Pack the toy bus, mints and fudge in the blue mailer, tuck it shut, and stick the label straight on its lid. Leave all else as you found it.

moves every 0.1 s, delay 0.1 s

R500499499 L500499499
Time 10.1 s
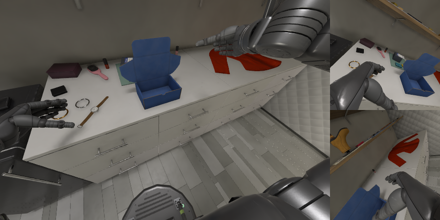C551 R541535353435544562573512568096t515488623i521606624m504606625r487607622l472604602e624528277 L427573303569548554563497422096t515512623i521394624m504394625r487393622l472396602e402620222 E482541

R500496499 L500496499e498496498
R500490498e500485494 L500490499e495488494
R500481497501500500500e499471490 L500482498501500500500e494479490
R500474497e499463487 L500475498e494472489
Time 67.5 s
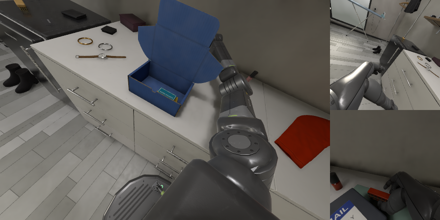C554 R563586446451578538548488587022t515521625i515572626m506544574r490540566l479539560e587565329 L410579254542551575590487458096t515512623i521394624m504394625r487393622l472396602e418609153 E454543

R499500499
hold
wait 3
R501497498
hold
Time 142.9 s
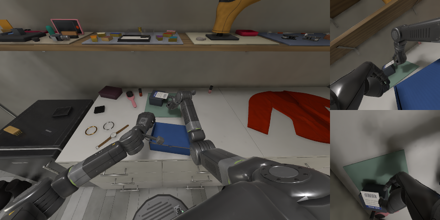C545 R511635413449522583512597481013t515527624i515566625m506544574r490540566l478539559e543620303 L486622348515585551487553416000t515458624i522448625m504451625r488449622l472415609e409608261 E478543

R494502508
hold
hold
hold
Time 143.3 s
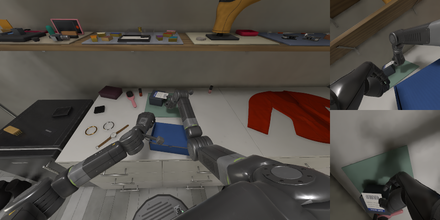C545 R509637416452524584512597479013t515528624i515566625m506544574r490540566l479539559e541617306 L486622348515585551487553416000t515458624i522448625m504451625r488449622l472415609e409608261 E478543

hold
R496500505t500502500i500499500
R492501511i500499500
R490502513t501505499i501496499m500500498r500501498l500500498
R492502511t500503500i500498500m500499500r499500500l501500500
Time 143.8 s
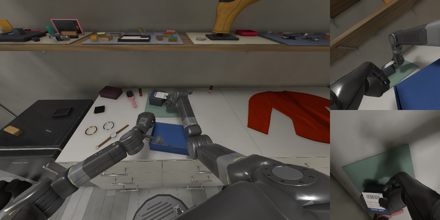C545 R507637419452524584512597479010t515529624i515565625m506544574r490540566l478539559e539614309 L486623348515585551487553416000t515458624i522448625m504451625r488449622l472415609e409608261 E478543

R494501509r500500499
R495500508t500499501i499502501m500500501r500500501l500500501
R496499505t500501500i500501500
Rt500505499i500496499m500501498r500500498l500500499
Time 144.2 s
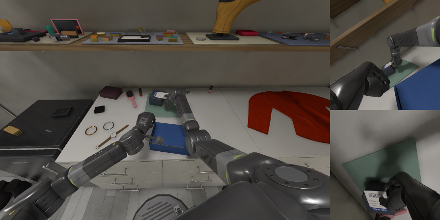C545 R505638423451524584512597479008t515531624i515564626m506543574r490540566l479539559e538610312 L486622348515585551487553416000t515458624i522448625m504451625r488449622l472415609e409608261 E478543

Rt500502500i500499500m500500501r500500501l501500500
Rt500505499i500496499m500500499r500500499l501500499
Ri500497499m500500497r500500497l500500498
R500499499t500503501i500498501m500500501r500500501l500500501
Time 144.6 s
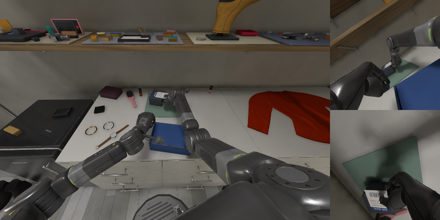C545 R505638423451524584512597479003t515535624i515562625m506543573r490540565l479539559e538610312 L486622348515585551487553416000t515458624i522448625m504451625r488449622l472415609e409608261 E478543

R499499500i500500501m500500502
R499499501t500502501i500499501
Rt500505500i501496500
Rt500506499
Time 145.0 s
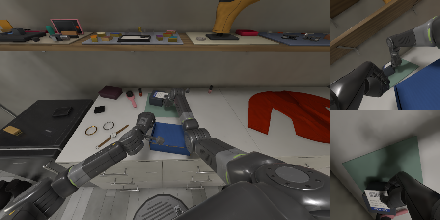C545 R504639424451524584512597479000t515538625i516560626m506544574r490540566l479539560e537610312 L486623348515585551487553416000t515458624i522448625m504451625r488449622l472415609e409608261 E478543

Rt500505500i501496500
Rt500502500i500495500
Rt500500499i500495500
Rt500502499i500498499
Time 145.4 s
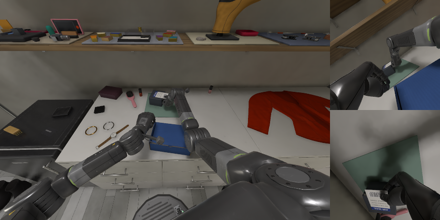C545 R504638424451524584512597479000t515542625i517556626m506544574r490540566l479539560e537610313 L486622348515585551487553416000t515458624i522448625m504451625r488449622l472415609e409608261 E478543

Rt501507497i501494497m500500499r500500498l500500499
R499496499t501513496i502490495m500500497r500500497l500500497
R499490499t502516494i502491495
R500485499t501517494i502490495m500500497r500500497
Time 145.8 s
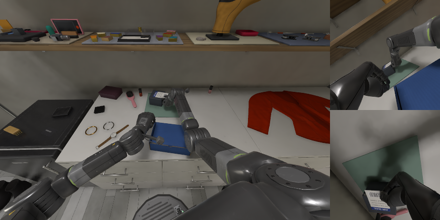C545 R504638424452524584512597479000t515542624i517552626m506544573r490540564l479539558e537609313 L486623348515585551487553416000t515458624i522448625m504451625r488449622l472415609e409608261 E478543

R500483498t501515495i502487495m500500497r500500497l501501498
R501483498t501513496m500500497l501501498
R500482498m500500497r500500497l501501498
R500486499m500500497r500500497l500500498
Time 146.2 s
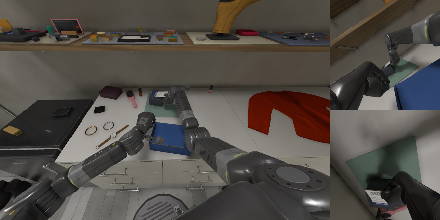C545 R504632424451524584512597479000t514544624i516554626m506544569r490540561l479540555e537609313 L486622348515584551487553416000t515458624i522448626m504451625r488449622l472415609e409608261 E478543

hold
Rm500500497r500501497l500500498
R500498499
Ri503485494m500500497l500501498
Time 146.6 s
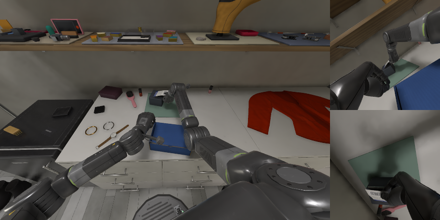C545 R504630424451524584512597479000t514544624i516554626m506544566r491541558l479540553e537608313 L486623348515585551487553416000t515458624i522448625m504451625r488449622l472415609e409608260 E478543

hold
Rt502513495m500501498r499501499
R499494499t502516494i502482493l500501499
R499488499i502482492r499501499e503496504
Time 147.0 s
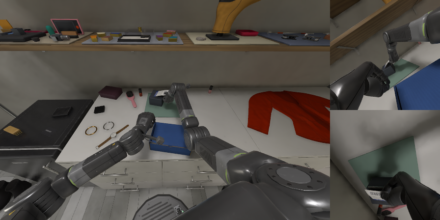C545 R504630424452524584512597479000t515544624i518554626m506544563r490542557l478541552e537608314 L486622348515585551487553416000t515458624i522448625m504451625r488449622l472415609e409608261 E478543

R499481499t503517493r500501499
R500480499
R500484499
R500491499
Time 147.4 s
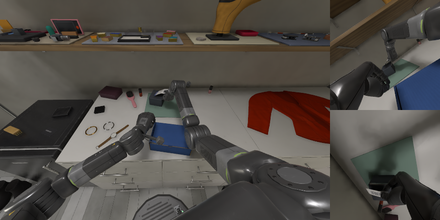C545 R504624424452524584512597479000t514544624i516554626m506545563r490542556l478542551e538607315 L486623348515585551487553416000t515458624i522448625m504451625r488449622l472415609e409608260 E478543

hold
hold
R502493495502497499500
R506490489503493499500
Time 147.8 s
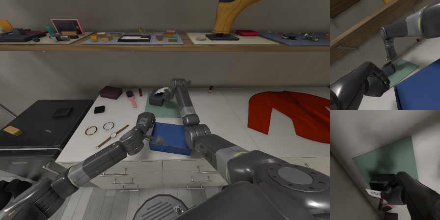C545 R504623424451524584512597479000t514544624i516554626m506545563r490543556l478542551e538607315 L486623348515585551487553416000t515458624i522448625m504451625r488449622l472415609e409608260 E478543

R512490480505489499500
R517494473506487499500
R522498465507484499500
R525499460508483499500
